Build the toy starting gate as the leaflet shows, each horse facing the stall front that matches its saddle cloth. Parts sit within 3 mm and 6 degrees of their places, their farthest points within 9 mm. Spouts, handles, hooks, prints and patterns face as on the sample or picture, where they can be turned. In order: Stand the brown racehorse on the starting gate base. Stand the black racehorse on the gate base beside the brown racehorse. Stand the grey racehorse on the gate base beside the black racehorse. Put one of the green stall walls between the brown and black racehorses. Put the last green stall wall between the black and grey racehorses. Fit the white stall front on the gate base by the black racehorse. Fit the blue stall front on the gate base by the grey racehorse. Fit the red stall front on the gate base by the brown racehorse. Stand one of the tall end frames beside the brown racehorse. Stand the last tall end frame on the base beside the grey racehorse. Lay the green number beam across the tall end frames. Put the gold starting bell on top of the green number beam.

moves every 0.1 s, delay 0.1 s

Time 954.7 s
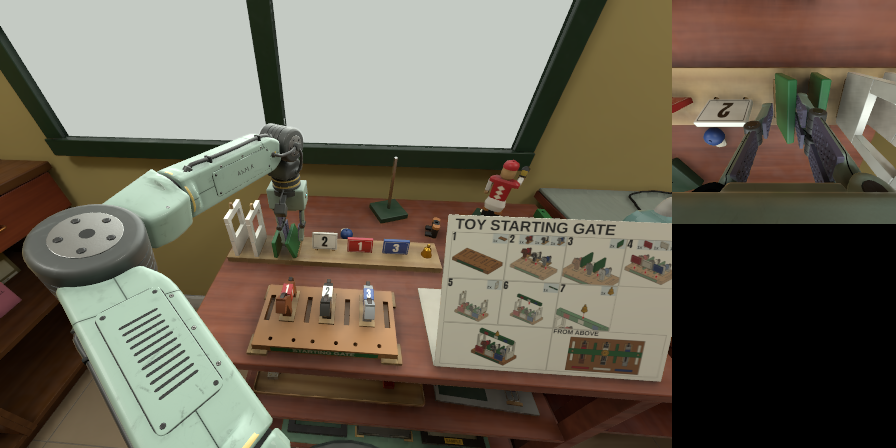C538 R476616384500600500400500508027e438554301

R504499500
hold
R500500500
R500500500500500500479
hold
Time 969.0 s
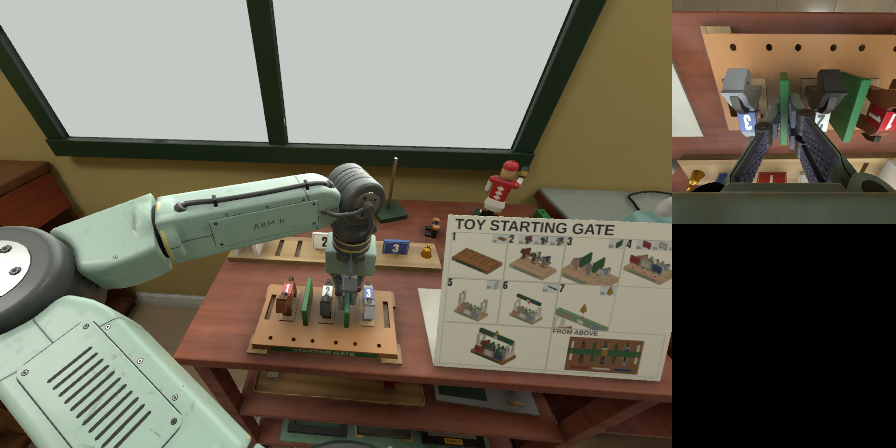C538 R509614333499600501400498508009e430552289

R500514500
R500514500
R500501501
R500501500
hold
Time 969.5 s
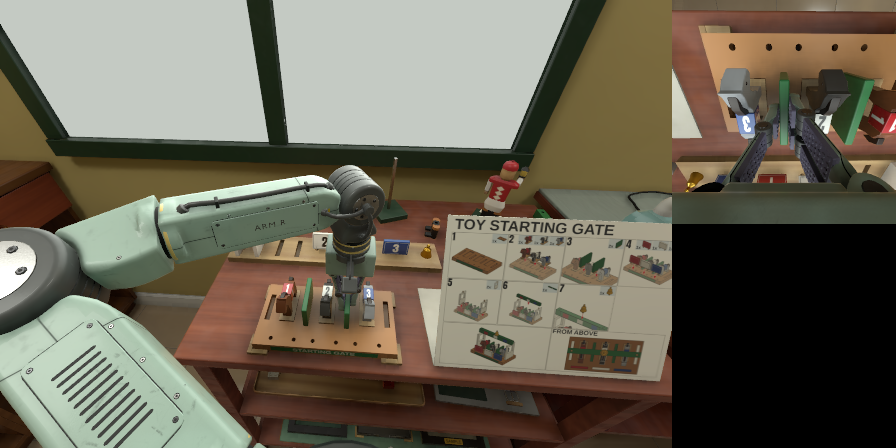C538 R509615333499600501400499508009e430552289

R500501500
hold
hold
R500501500500500500511
R500501499
hold
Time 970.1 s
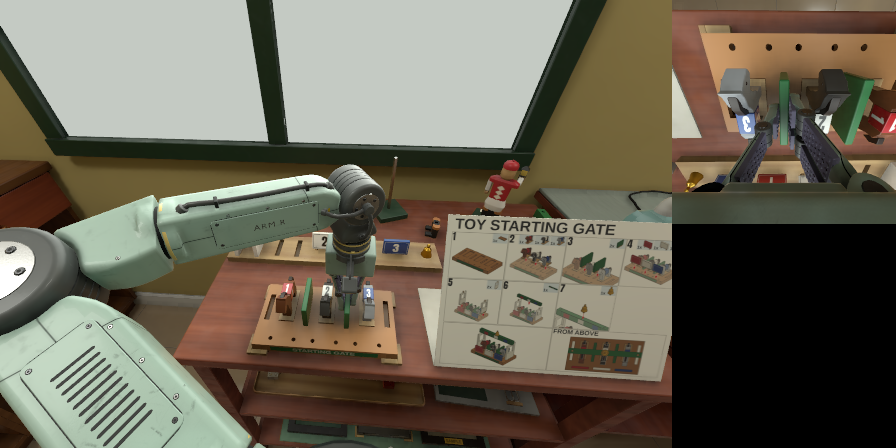C538 R509615333499600501400499508011e430552289

hold
R500499500
R500490500
R500479500500500500508
R499470501500499500500
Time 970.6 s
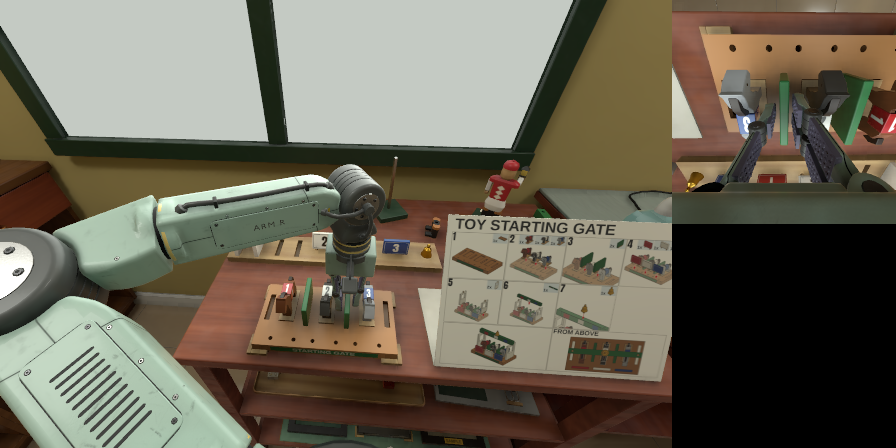C538 R509615333499600501400499508020e430552289

R498466504500497500500
R496471513500490500500e504495503
R492479522500481500500e504500507
R489489530500474499500
R487495535500470500500
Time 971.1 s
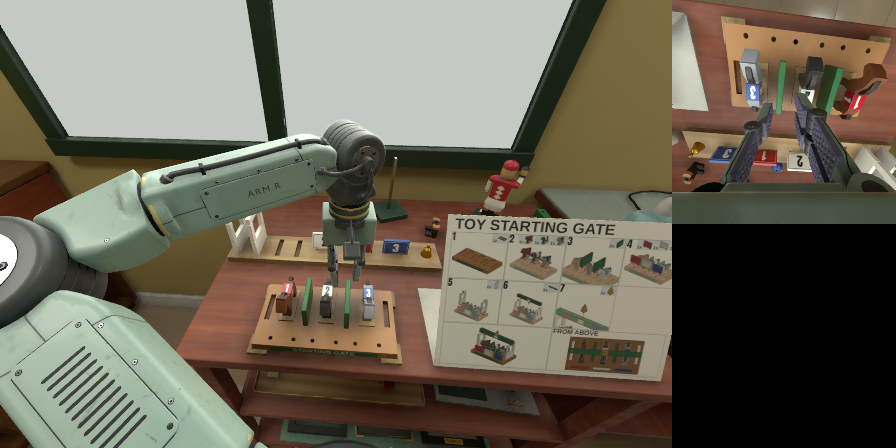C538 R507599338499600501400499494028e432549289

R487499537500468500500
R487501537501468500500e508499511
R486503538501468500500e506509515
R486505537501468500500
R487506537501468500500
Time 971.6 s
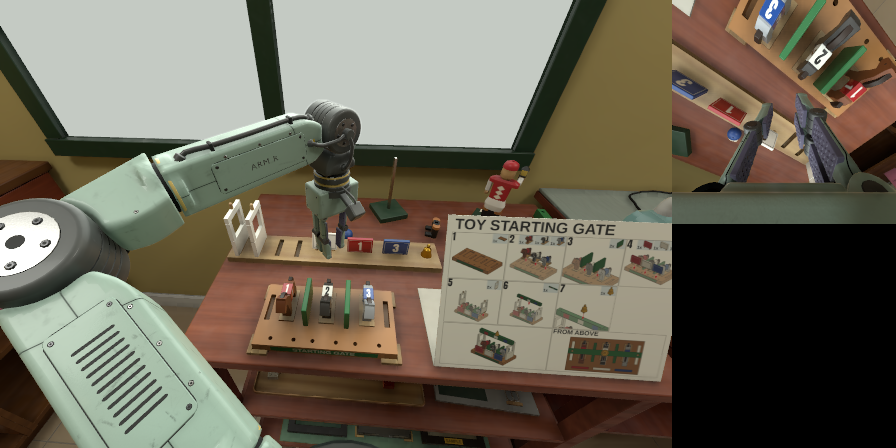C538 R500598357499600500420499441028e436548295

R487506537501468500500
R487508536501469500500
R487511536500469500500e513500514
R488513533500472500500
R491514527501477500500
